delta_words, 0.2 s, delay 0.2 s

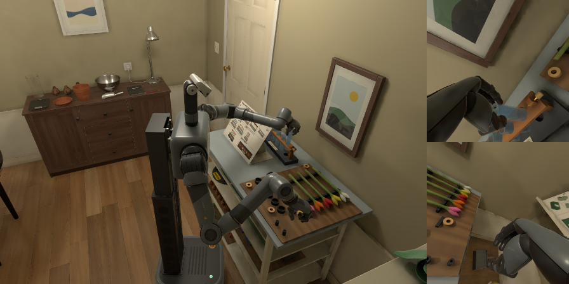R 376 974 841, -2 100 0, 100 2 -2, 25, tips 17 26 123, 25 67 125, 6 68 125, -13 40 67. L 504 981 1546, -10 93 35, -95 2 -32, 23, tips 16 -27 123, 25 -66 124, 6 -68 125, -14 -43 56. Base. Camera 1186, 0 56 83, 100 0 0

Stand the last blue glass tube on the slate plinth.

R right 0t500500500i500500500m500501500r500500499 L down 46 near 1 tipaway 0 close 15t501482495i499508498m500512495r500500500
